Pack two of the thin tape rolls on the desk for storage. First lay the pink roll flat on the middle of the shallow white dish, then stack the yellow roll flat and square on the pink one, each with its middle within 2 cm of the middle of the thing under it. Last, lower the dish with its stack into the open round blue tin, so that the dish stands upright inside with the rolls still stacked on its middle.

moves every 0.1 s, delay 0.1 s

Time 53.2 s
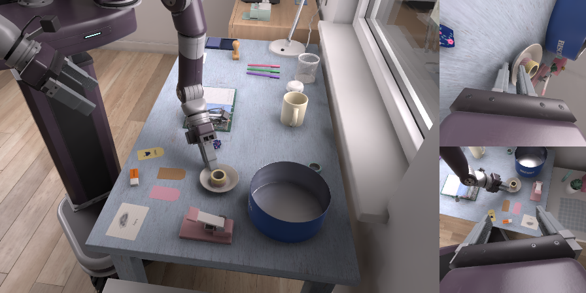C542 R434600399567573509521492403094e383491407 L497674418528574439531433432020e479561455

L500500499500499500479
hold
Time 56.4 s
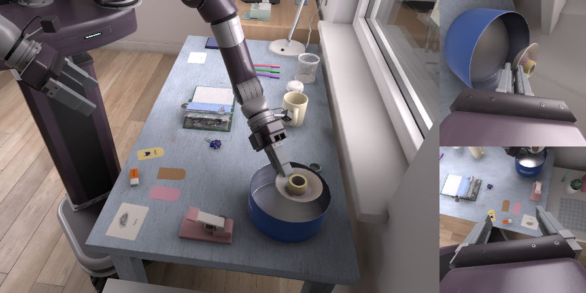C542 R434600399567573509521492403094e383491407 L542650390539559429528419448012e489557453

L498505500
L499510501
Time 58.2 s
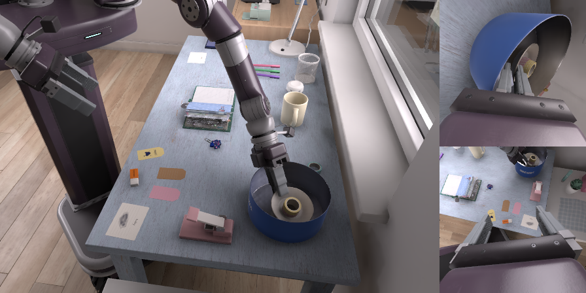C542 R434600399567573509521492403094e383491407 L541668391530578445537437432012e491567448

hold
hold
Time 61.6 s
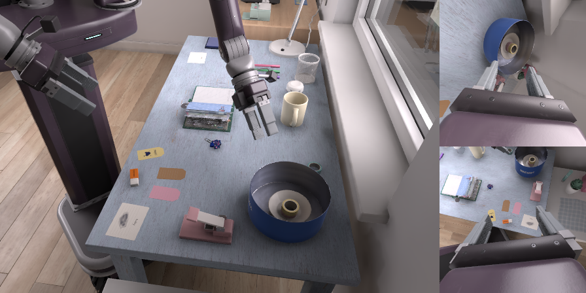C542 R434600399567573509522492403094e383491407 L530635411535569437533428439060e486531462

L498498501
hold
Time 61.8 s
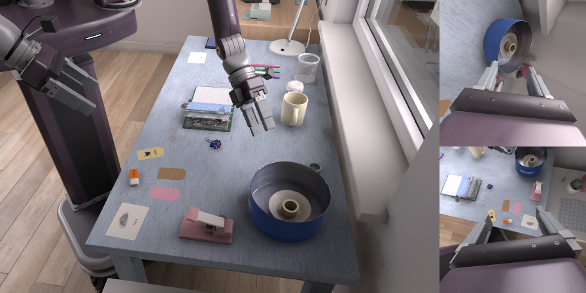C542 R434600399567573509521492403094e383491407 L529634413536567435532426441060e486531463

hold
hold
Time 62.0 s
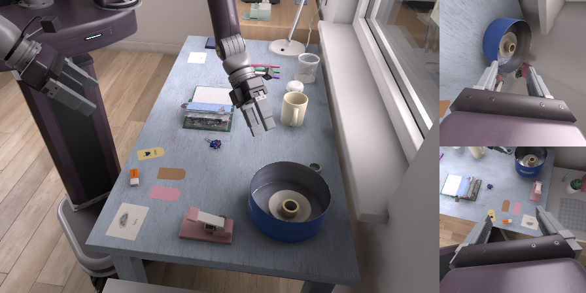C542 R434600399567573509521492403094e383491407 L529634413536567435532425442060e486531464

hold
hold
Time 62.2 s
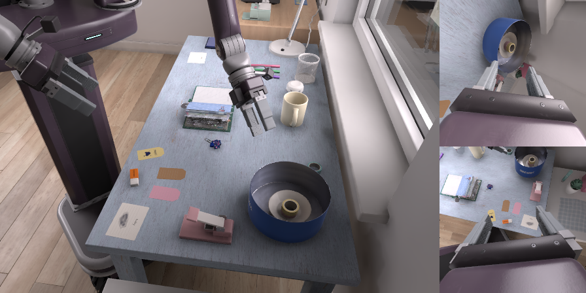C542 R434600399567573509521492403094e383491407 L529634413536567435532425442060e486531464

hold
hold
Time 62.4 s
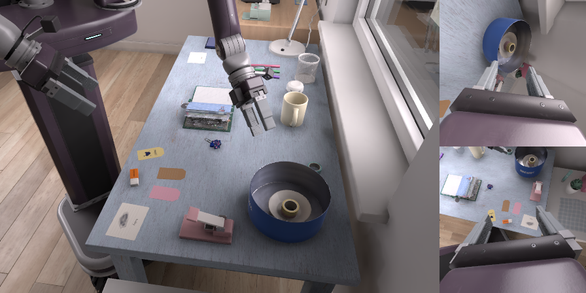C542 R434600399567573509521492403094e383491407 L529634413536567435532425442060e486531464

hold
hold
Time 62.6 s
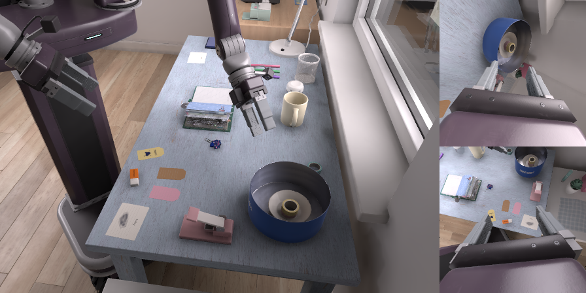C542 R434600399567573509521492403094e383491407 L529634413536567435532425442060e486531464

done
